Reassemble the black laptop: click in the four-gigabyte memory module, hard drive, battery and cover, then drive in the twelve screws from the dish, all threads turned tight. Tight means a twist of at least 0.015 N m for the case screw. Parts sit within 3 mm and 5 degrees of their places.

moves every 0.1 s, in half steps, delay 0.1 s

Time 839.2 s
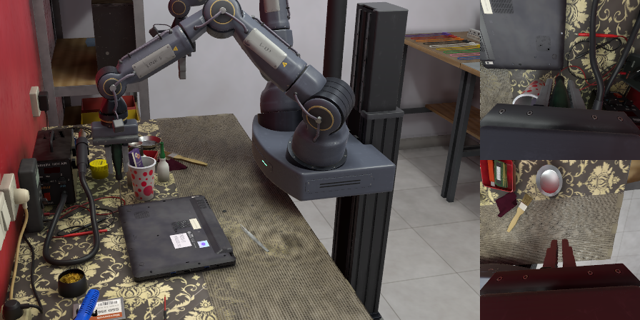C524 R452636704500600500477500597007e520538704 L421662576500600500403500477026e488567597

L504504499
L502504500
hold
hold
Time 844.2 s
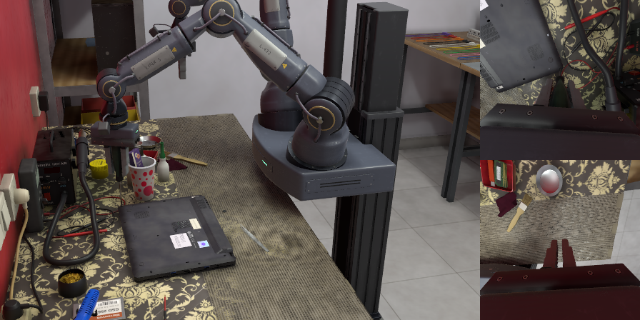C524 R452636704500600500477500597007e520538704 L421663576500600500407500536026e488566591

L502504500500614500500
L502504500500614500500e499496468
L502504498502614500500
L502504498502612500500
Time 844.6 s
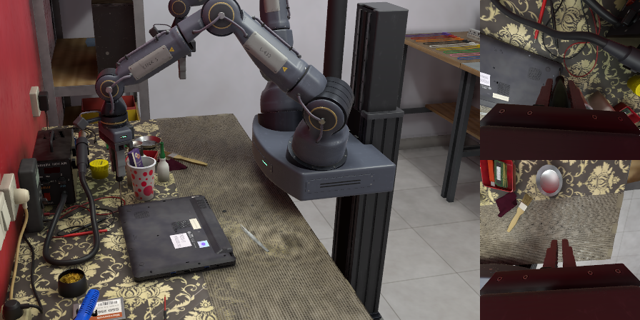C524 R452636704500600500477500597007e520538704 L421663576501600499464501593026e488564584

L502504500502614502500
L502504500500614502500
L502504500500614502500
L502504500502612500500e499504470
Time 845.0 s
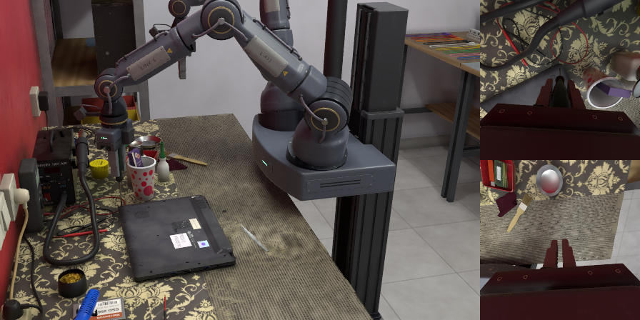C524 R452636704500600500477500597007e520538704 L421663576500600499545501589026e488564576

L502504500502614500500
L504504499500612500500
L504504499502612502500
L504504499502616500500
